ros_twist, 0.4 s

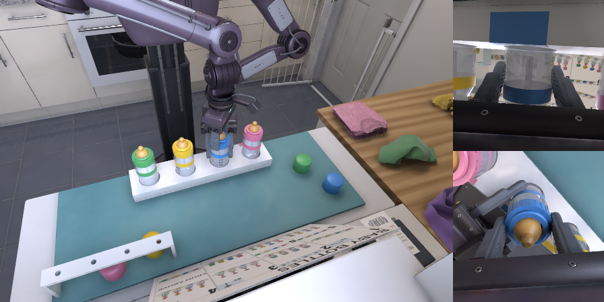R 399 48 138, 0 -1 -100, 77 -64 1, 53. L 399 48 76, 88 -27 -39, 30 95 0, 54. Base. Camera 905 -137 670, -63 26 -73, 35 94 3

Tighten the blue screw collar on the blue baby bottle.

right_twist: {linear: {x: 0.002, y: 0.001, z: -0.001}, angular: {x: -0.01, y: -0.01, z: -2.06}}
right_gripper: {position: 0.043}
left_twist: {linear: {x: 0.000, y: 0.000, z: 0.000}, angular: {x: 0.00, y: 0.00, z: 0.00}}
left_gripper: {position: 0.045}
cmd_vel: {linear: {x: 0.000, y: 0.000}, angular: {z: 0.000}}
